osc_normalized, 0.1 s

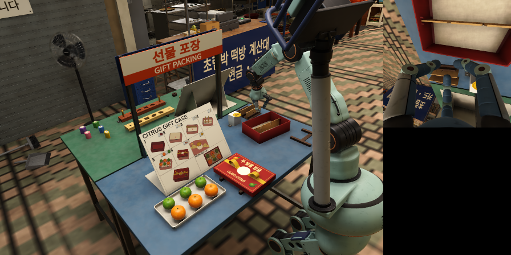R 494 -197 128, 7 -30 -95, 60 77 -20, 32, tips 0 -24 146, 20 12 146, -21 12 147. Base. Camera -395 947 877, 70 -50 -52, -62 -78 -9

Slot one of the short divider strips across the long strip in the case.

[0.130, -0.053, 0.010, 0.030, -0.021, 0.027, 0.55, 0.000, 0.000, 0.000, 0.000, 0.000, 0.000, 0.000, 0.000, 0.000, 0.000, 0.000, 0.000]
